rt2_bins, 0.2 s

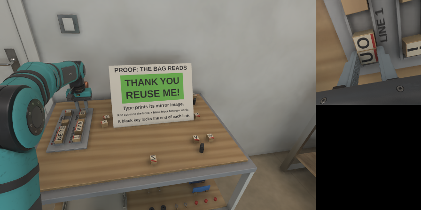R 866 61 47, 0 0 -100, -9 100 0, 29. Camera 47 -225 631, 82 -11 -56, -9 -99 5

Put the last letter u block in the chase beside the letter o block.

0 128 128 128 128 128 128 155
